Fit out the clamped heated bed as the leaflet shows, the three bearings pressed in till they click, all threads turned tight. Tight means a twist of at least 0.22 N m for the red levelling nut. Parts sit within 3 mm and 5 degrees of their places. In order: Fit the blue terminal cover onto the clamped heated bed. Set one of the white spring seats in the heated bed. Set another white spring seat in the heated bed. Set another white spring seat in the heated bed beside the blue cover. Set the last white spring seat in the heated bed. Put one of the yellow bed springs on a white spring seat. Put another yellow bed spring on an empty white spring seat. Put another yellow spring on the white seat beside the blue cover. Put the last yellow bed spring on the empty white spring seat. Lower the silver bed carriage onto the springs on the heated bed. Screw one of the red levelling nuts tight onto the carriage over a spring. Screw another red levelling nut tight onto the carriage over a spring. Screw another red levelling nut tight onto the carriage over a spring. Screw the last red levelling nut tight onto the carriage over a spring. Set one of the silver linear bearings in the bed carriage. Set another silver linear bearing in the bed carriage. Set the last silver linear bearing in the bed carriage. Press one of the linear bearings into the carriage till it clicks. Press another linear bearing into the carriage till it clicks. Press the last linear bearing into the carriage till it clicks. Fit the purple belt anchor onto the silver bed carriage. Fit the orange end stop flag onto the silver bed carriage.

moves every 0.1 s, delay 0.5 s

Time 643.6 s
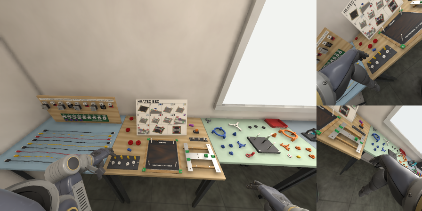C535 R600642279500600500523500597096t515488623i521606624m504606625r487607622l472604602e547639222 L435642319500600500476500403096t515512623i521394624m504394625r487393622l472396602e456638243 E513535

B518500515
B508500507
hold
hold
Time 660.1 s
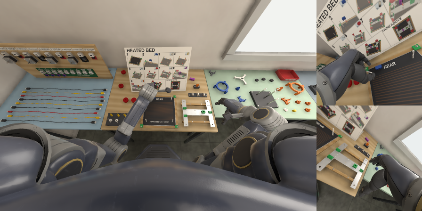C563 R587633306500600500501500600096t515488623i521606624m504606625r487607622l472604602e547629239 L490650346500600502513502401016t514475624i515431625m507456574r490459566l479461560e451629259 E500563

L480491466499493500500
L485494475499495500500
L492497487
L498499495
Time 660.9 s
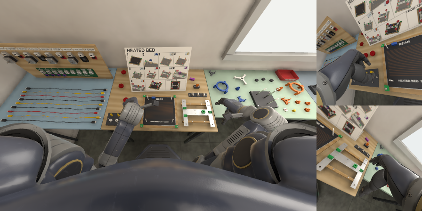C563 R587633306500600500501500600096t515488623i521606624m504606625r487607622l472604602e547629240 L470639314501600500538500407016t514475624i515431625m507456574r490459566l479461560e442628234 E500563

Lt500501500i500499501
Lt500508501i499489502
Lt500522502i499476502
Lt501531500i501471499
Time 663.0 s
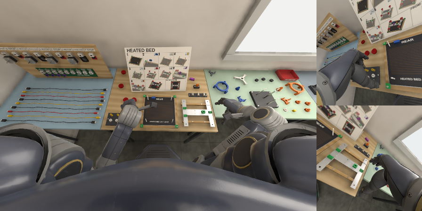C563 R587633306500600500501500600096t515488623i521606624m504606625r487607622l472604602e547629239 L468641313501600501541500409056t515502624i515404627m507456574r490459566l479461560e441628230 E500563

L490508496501496499500t500495499i501510498
L491507496501496499500i500505500
L491507497501496499500i500504500
L490508497501496499500i500502500
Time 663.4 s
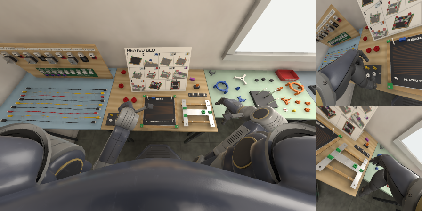C563 R587633306500600500501500600096t515488623i521606624m504606625r487607622l472604602e547629239 L464644312503600502547500412033t517485609i516419615m507456574r490459566l479461560e439626224 E500563

L490508497501496499500t500498500
L490508496501495498500t500499500i500503499
L491507496501495498500t501494498i501507497m500501497r500500498l500500498
L492507497501496499500t500499500i500501500m500501500r500501500l501500500
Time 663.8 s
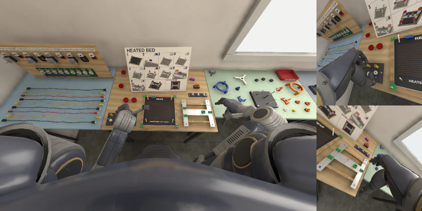C563 R587633306500600500501500600096t515488623i521606624m504606625r487607622l472604602e547629239 L460648311504600503552501415019t517477606i517430608m507456574r490459566l479461560e439624219 E500563

L492507497501496499500i499497501
L492507497500496499500t500501501r500500501l500500501
L493506497501496499500
L494506498501496499500
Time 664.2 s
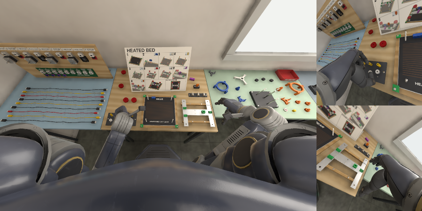C563 R587633306500600500501500600096t515488623i521606624m504606625r487607622l472604602e547629239 L455652310506600505558500419016t517476606i517432608m507456574r490459566l479461560e439622215 E500563

L494506498501495499500
L494506497501496499500
L493507497
L492509498500499500500
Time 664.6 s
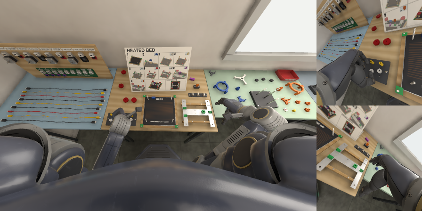C563 R587633306500600500501500600096t515488623i521606624m504606625r487607622l472604602e547629239 L452655309508600506563500422014t517474606i517433607m507457574r490460566l479461559e439620211 E500563

L494510498
L497510498
L499509499
L500508499
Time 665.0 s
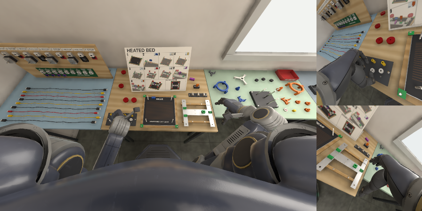C563 R587633306500600500501500600096t515488623i521606624m504606625r487607622l472604602e547629239 L449658308509599508568500427014t517474606i517432608m507457574r490460566l478461560e439619209 E500563

L500505499
hold
hold
hold
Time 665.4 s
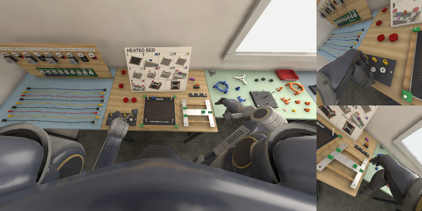C563 R587633306500600500501500600096t515488623i521606624m504606625r487607622l472604602e547629239 L447662307509599508569500427014t517474606i517432608m507457574r490460566l478461560e440618207 E500563

hold
L500507501
L500514501
L500515501
L500512500
L500506499
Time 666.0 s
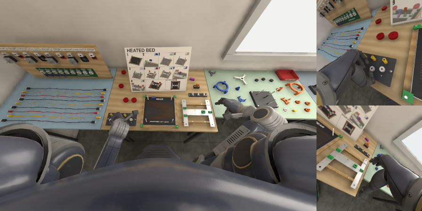C563 R587633306500600500501500600096t515488623i521606624m504606625r487607622l472604602e547629239 L447664307509599508569500427014t517474606i517432608m507457574r490460566l478461560e440617207 E500563

hold
L500501499
Lt500496500i500504500
Li501505500
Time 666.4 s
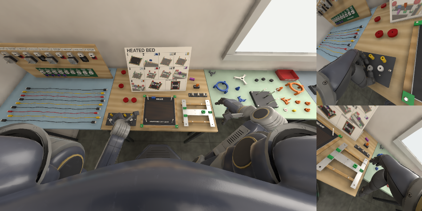C563 R587633306500600500501500600096t515488623i521606624m504606625r487607622l472604602e547629239 L447668308509599508569500427014t517474606i517432608m507457574r490460566l478461560e440618208 E500563

hold
Lt500498500i500505500
Li500504501
Lt500498501i500504501
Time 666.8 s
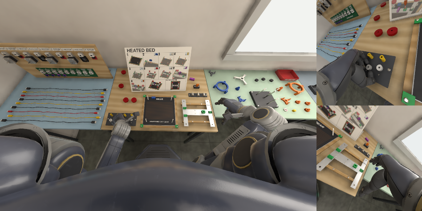C563 R587633306500600500501500600096t515488623i521606624m504606625r487607622l472604602e547629240 L447671308509599508569500427014t517474606i517432607m507457574r490460566l478461560e440618208 E500563

Lt500501500i500501500
Lt501499499i501502498m500500498r500500499l501500499
Lt501498498i501503498m500500497r500500497l501500497
Lt501496499m500500497
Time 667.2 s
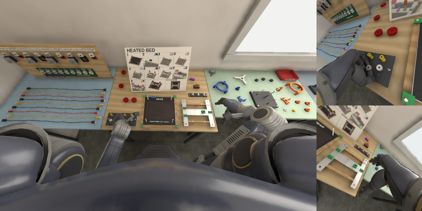C563 R587633306500600500501500600096t515488623i521606624m504606625r487607622l472604602e547629240 L447671308509599508569500427007t517470606i518438607m507457574r490460566l478461560e440618208 E500563

Li500503499m500500497r500500497l501500497
Li500504499m500500497r500500497l500500497
Lm500500497
L499500499m500500497r500500497l500499498
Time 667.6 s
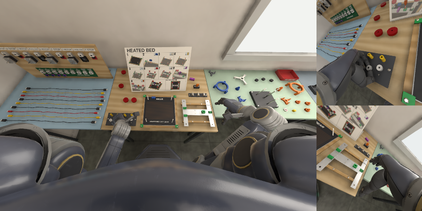C563 R587633306500600500501500600096t515488623i521606624m504606625r487607622l472604602e547629240 L447671308509599508569500427006t517470606i518440607m507457573r490460565l479461559e440618208 E500563

L499496499
L500490500500501500500t500498499m500500497r500499498l500499498
L504479502500506500500
L509471505500511500500
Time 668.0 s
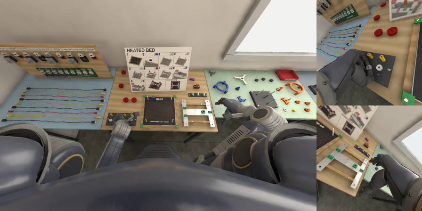C563 R587633306500600500501500600096t515488623i521606624m504606625r487607622l472604602e547629240 L447671308509599508569500427005t518468606i518439607m507457569r490460561l479461555e440618208 E500563

L519473510500514500500m500499499r500499499l500499499
L530479516500516500500
L539486520500517500500
R500500500 L543492523500516500500
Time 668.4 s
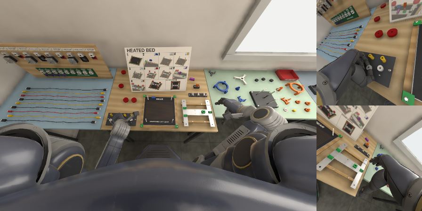C563 R587633306500600500501500600096t515488623i521606624m504606625r487607622l472604602e547629239 L447668308509599508567500426004t518468606i518439608m507457566r490459559l479460553e440618207 E500563

L544495523500515500500
L545495523500515499500
L545495523501515499500
L544495523501515500500
